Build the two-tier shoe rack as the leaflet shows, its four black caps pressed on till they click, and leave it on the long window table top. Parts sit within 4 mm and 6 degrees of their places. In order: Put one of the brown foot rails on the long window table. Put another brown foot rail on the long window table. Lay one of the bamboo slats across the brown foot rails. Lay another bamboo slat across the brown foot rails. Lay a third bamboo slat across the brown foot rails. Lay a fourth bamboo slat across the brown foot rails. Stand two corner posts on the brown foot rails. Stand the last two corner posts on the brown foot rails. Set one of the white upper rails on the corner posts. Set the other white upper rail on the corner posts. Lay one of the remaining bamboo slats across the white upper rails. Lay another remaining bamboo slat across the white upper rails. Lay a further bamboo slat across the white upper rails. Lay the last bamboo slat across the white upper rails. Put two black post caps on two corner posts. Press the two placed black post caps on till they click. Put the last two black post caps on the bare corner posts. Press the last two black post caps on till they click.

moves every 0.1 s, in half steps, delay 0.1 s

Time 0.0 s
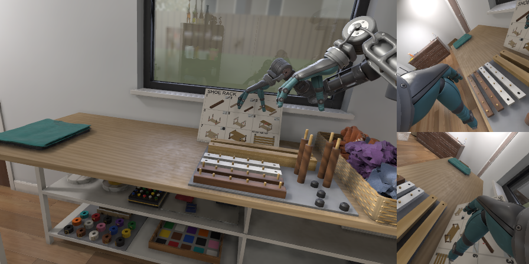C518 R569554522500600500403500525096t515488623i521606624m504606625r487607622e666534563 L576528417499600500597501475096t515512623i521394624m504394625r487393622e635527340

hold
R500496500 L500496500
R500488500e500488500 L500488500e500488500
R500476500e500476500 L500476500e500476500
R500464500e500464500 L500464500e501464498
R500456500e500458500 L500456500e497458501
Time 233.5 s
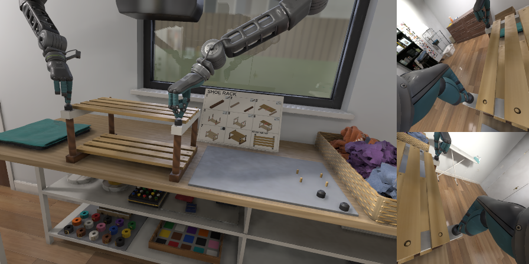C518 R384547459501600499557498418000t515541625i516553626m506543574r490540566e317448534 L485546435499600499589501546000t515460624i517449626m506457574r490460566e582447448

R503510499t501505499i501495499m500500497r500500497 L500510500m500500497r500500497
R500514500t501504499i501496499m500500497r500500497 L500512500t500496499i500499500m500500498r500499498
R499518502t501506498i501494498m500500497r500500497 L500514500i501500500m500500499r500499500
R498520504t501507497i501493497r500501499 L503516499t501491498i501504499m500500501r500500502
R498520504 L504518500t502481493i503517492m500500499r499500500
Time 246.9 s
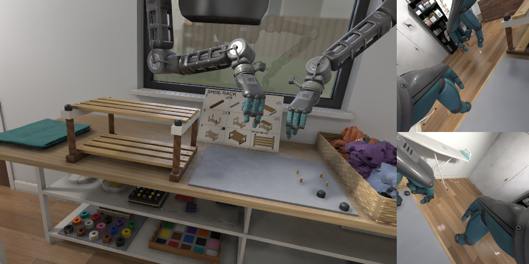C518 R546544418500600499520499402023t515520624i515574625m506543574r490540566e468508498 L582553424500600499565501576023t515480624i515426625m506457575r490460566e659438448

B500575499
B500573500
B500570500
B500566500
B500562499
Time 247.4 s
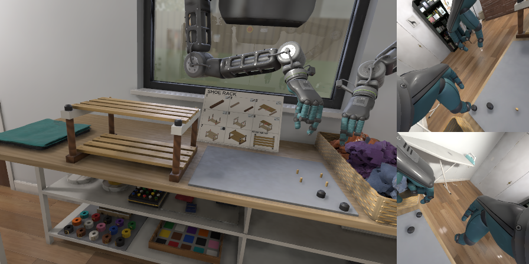C518 R582544409500600499520499402023t515520624i515574625m506543574r490540566e505508489 L619553414500600498565501576023t515480624i515426625m506457575r490460566e696438439

B500556499
B500551499
B500544500
B500538500
B500530500
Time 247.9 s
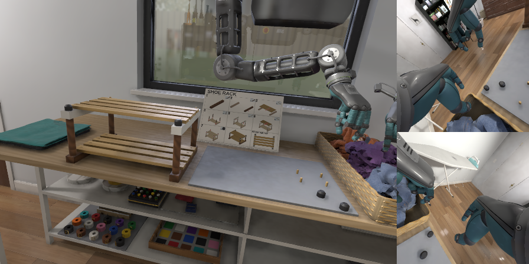C518 R610544402500600499520499402023t515520624i515574625m506543574r490540566e532508482 L646553407500600498565502576023t515480624i515426625m506457575r490460566e723438432

B500522499
B500514500
hold
hold
hold
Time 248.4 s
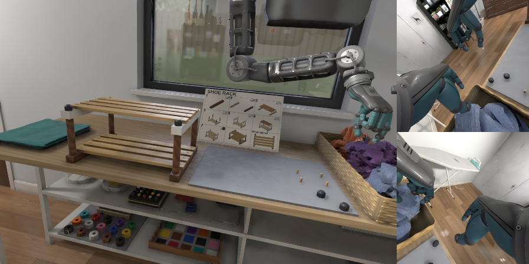C518 R620544399500600499520499402023t515520624i515574625m506543574r490540566e542508480 L656553405500600498565502576023t515480624i515426625m506457575r490460566e733438430

hold
hold
hold
R500522500
R500548500
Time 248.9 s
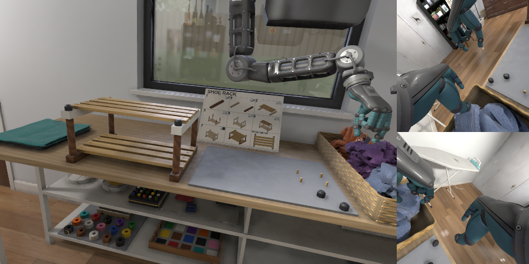C518 R619544400500600499520499402023t515520624i515574625m506543574r490540566e542508480 L656553405499600498565502576023t515480624i515426625m506457575r490460566e733438430

R502578501
R502592501
R502602501
R502604501
R503606499499498497500e506498485
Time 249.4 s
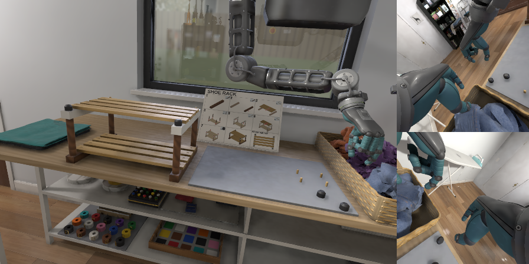C518 R620566400500600499520499402023t515520624i515574625m506543574r490540566e543508480 L656553405500600498565502576023t515480624i515426625m506457575r490460566e733438430

R503606499e502498467
R500602500e497496448
R502594501e498492437
R500578500e504490443
R498562499e512490454
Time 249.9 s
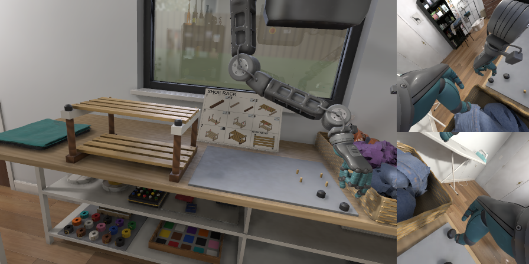C518 R621589400501600499521499402023t515520624i515574625m506543574r490540566e543507471 L656553405500600498565502576023t515480624i515426625m506457575r490460566e733438430

R500548500e515490465
R500538500e516490470
R500522500e510494482
hold
hold
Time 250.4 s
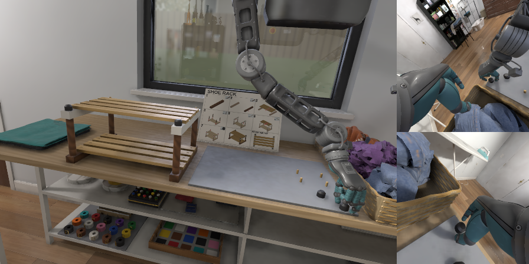C518 R620601399501600499521499402023t515520624i515574625m506543574r490540566e547505462 L656553405500600498565502576023t515480624i515426625m506457575r490460566e733438430

hold
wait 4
Rt500505500i500495500
hold
Ri500495500
R498500499t500504500i500495500
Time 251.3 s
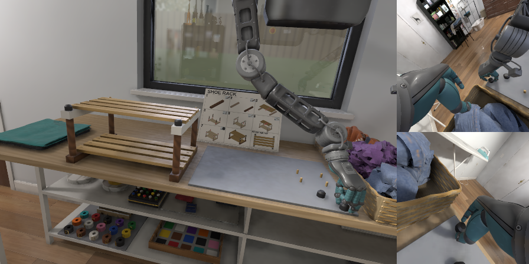C518 R620601400501600499521499402017t515525624i515570625m506543574r490540566e547505462 L656553405499600498565502576023t515480624i515426625m506457575r490460566e733438430

Rt500504500i500495500
Rt500504500i500495500
Rt500500499i500499500
Rt500504499i500495499m500500499
Rt501509498i501491497m500500497r500500497
